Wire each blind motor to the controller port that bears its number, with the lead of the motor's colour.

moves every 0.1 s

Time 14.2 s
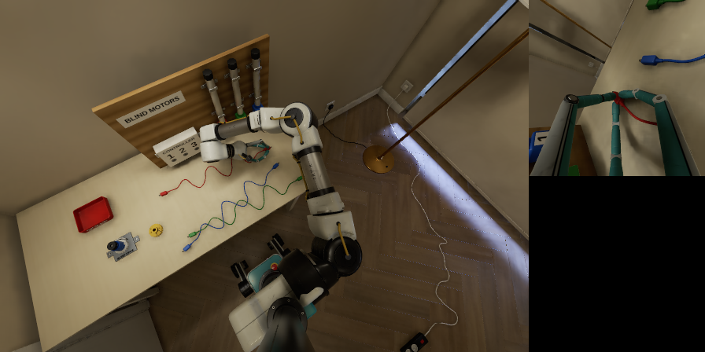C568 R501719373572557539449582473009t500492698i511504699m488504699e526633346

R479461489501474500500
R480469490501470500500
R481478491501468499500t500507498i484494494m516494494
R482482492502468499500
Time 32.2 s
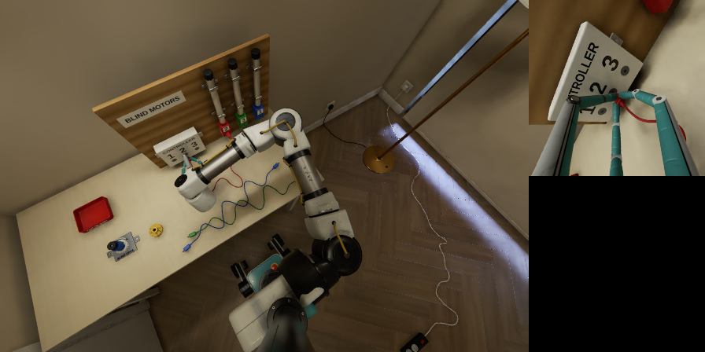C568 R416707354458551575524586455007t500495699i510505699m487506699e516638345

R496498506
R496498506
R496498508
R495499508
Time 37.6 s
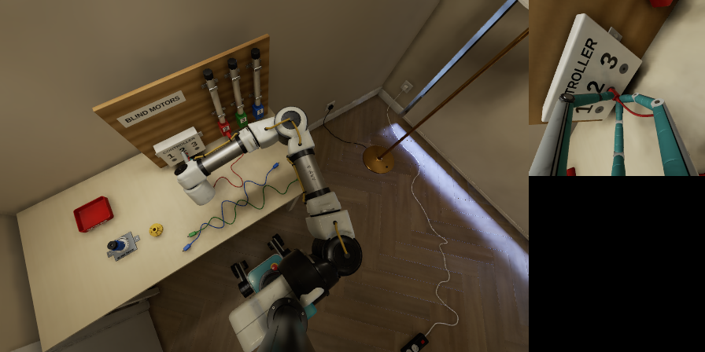C568 R416709355458559569531581450009t500487697i503510699m495509699e520637347

hold
hold
R498500504t500500499i489488495m511488495
R501503497t500492501i503496498m497496498
R501503496t500482503i519505500m482504501
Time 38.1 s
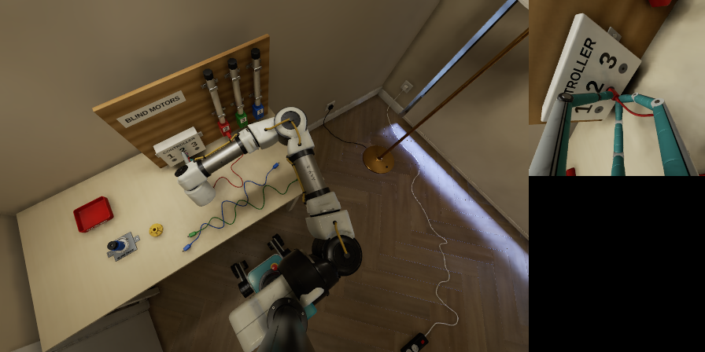C568 R416709354458558570530581450011t500483697i504508698m494507698e520638346

R502502495t500481503i526509501m476509501
R503499493i525510501m476511501e500499500
R506496489i511504500m490505500e500495499
R508486484
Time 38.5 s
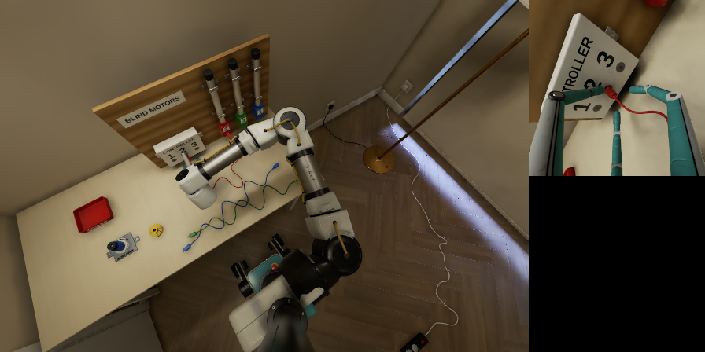C568 R417709351458557570529582451056t500466700i530517699m470517699e519638345

R512478477500498500500i499499500m501499500
R517473465500491500500
R522476454500481500500m501500500
R523485449500473500500e541487506
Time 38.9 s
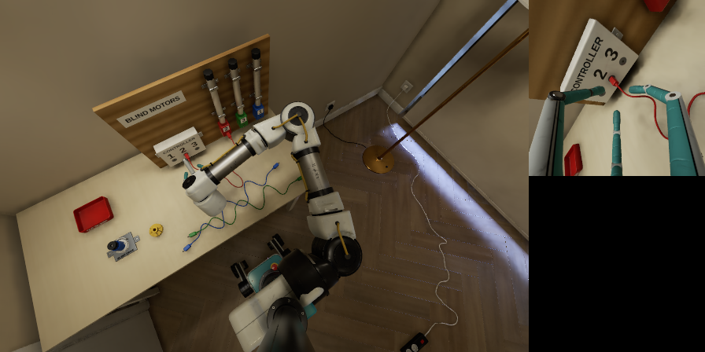C568 R423701339449557564536582455055t500466700i529517699m471517699e524633346

R520494450500469500500e548492508
R517501453500467500500e551498507
R515503455500466500500e553501505
R515504455500465500500e555501503
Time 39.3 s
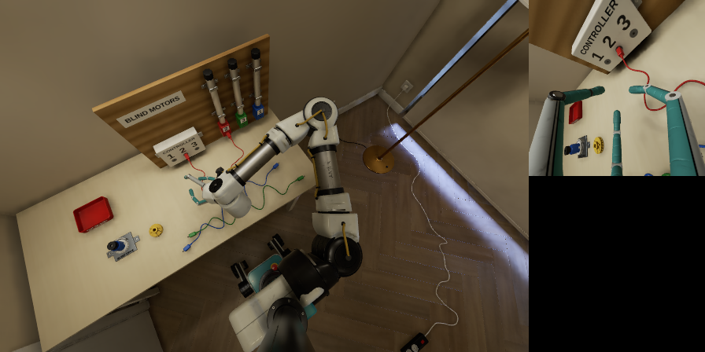C568 R427701322428557540550582472054t500466700i529517699m471517699e540630348

R514505455500465500500e553500501
R513505455500465500500
R513505456500466500500
R512505456500466500500e531486494
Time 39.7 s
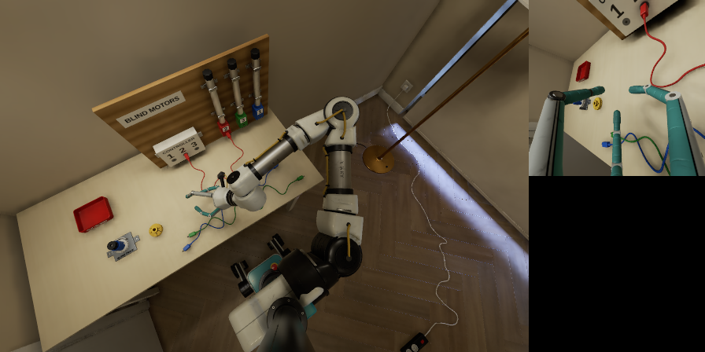C568 R431704305418557509557582495054t500466700i529517699m471517699e555630348

R511505455499465500500
R510506455499465500500
R508508456499466500500
R504517461500471500500
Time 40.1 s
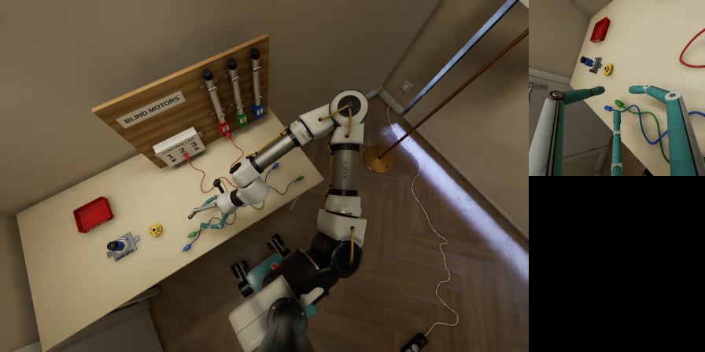C568 R434707287422557476555582517054t500466700i529517699m471517699e556620345

R500526468500477500500
R497531477500485500500
R495529486
R496519493
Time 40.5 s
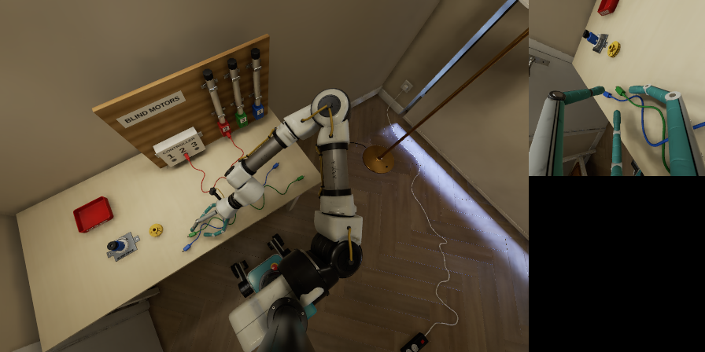C568 R434716280427557463551582526054t500466700i529517699m471517699e545618345

hold
hold
hold
R494502496t500503500i498499500m502499500
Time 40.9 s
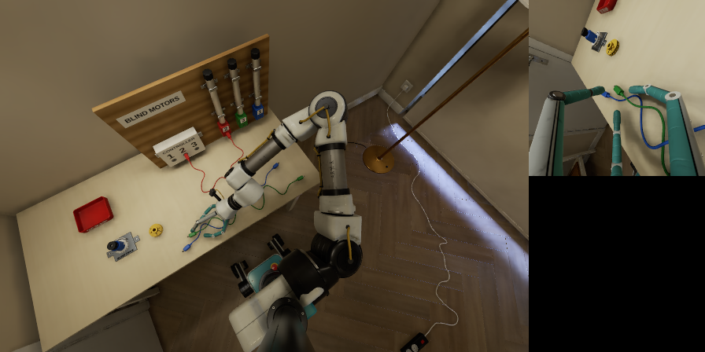C568 R433718280427557463551582526054t500466700i529517699m471517699e545621346

R489504494t500505500i496498500m504498500
R484506492500501500500t500505500i496498500m504497500
R483506491t500505500i496498500m504497500
R486507492t500505500i496498500m504498500
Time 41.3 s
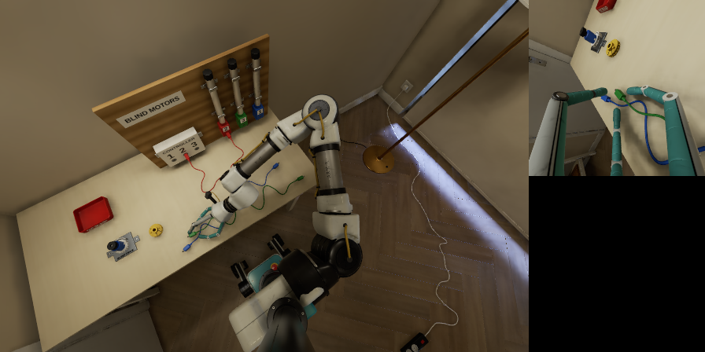C568 R429720278427557463551582526044t500472700i525514699m475514699e541626347

R489508494500501500500t500505500i496498500m504498500e487512501
R493509496t500505500i496498500m504498500e493511502
R496509497t500505500i496498500m504498500e496509502
R498508498t500505500i496498500m504498500e499510502
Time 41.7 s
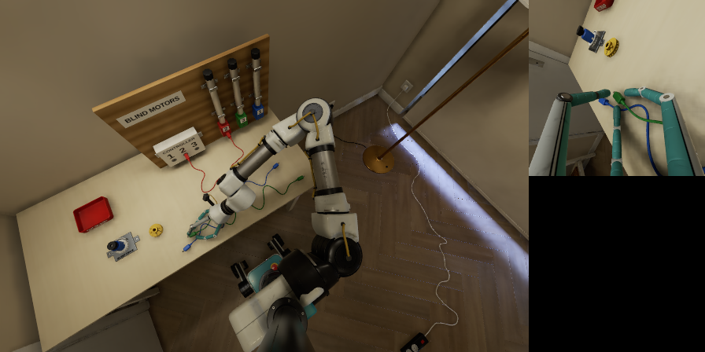C568 R426723277426557463551582525030t500480700i519511699m481511699e538631348

R499507498t500505500i496498500m504498500e500508502
R499505499t500505500i496498500m504498500e500507501
R499505499t500505500i496498500m504500501e500506501
Rt500505500i496498500m504501501e501504501
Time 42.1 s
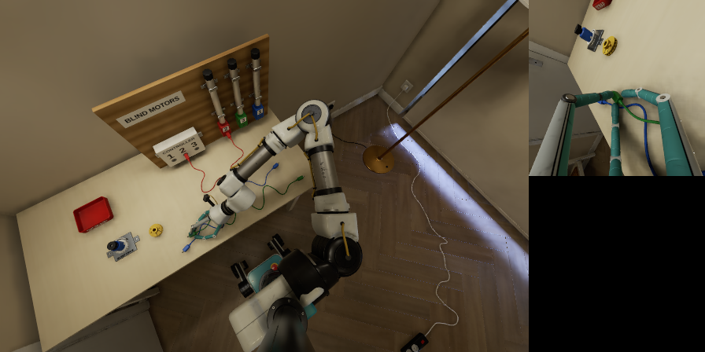C568 R426725276426557463551582525019t500486700i515508699m484505699e537633349

Rt500505500i496499501m504501501
Rt500505500i496499501m505501501
Rt500505500i496499500m505501500
Rt500503499m504502499
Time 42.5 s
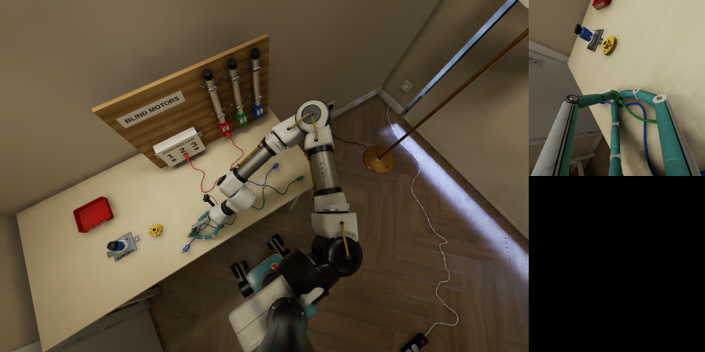C568 R426725276426557463551582525012t500490700i512506700m487503700e537634349

Rt500508497i490496496m510499497
Rt500512495i485492494m516495495
Rt500513495i483491493m518494494
hold
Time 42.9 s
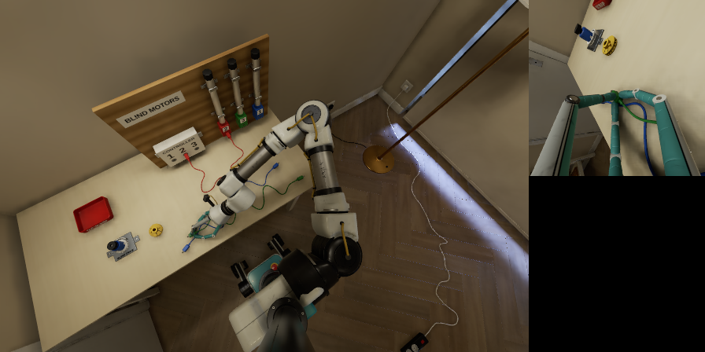C568 R426725276426557463551582525009t500492699i511505699m488503699e537634349

Ri484492494
R501497500
R503489501
R506477509500504499500
R509463521500512500500
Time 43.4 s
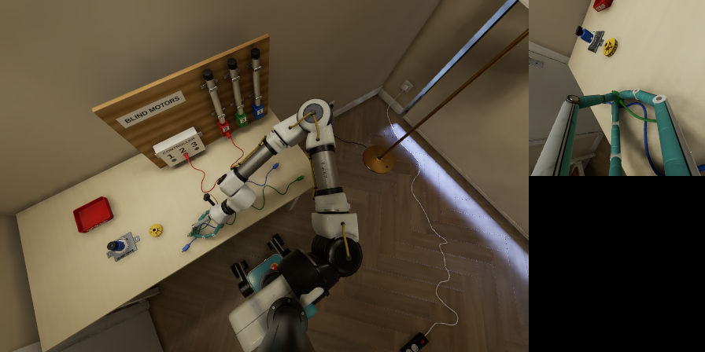C568 R427722277426557464551582525008t500494698i511506700m488504699e539630348

R510459533501521500500
R510465542501528501500
R508474546501532501500e544535505
R506480549500534502500e530531503
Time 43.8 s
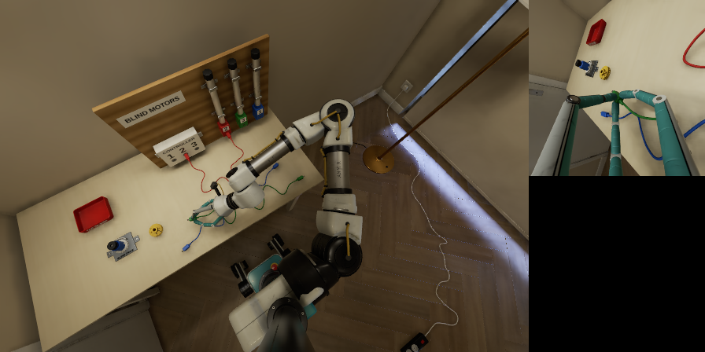C568 R429710292419557487556582510008t500494698i511506700m488504699e555635349

R504482549501534502500
R503485549501534502500
R502488549501534501500e490511502
R501491549501535501500e480508503
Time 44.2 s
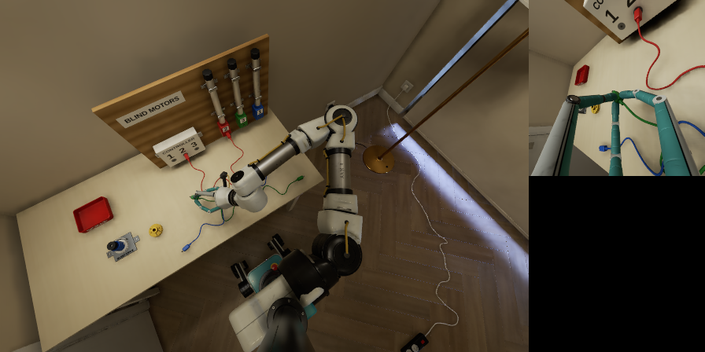C568 R431705311419555520554583488008t500494698i511506700m488504699e557641350

R501493549501535501500e473506502
R501496548501535501500e469507502
R501499549501534501500e468507501
R500501550501534501500e465508500
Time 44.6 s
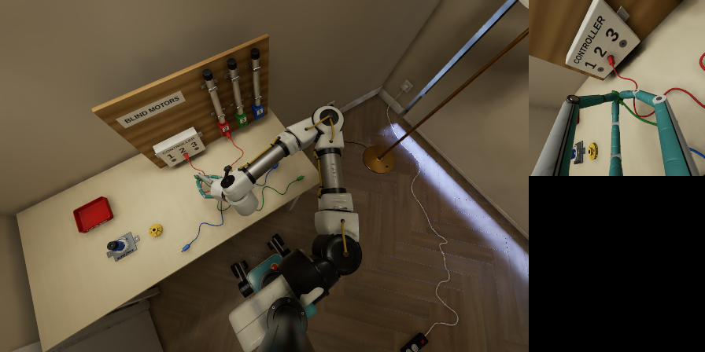C568 R432704329431555547545584470008t500494698i511506700m488504699e547643351

R497503550501532501500e467509499
R494505549501529501500e471509499
R491506544501521501500
R490508534501512500500
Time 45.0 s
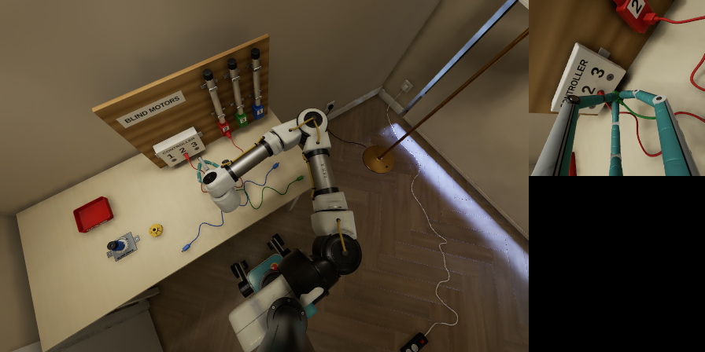C568 R432705350453553570529585455008t500494698i511506700m488504699e536646350

R491507522
hold
hold
R499499499
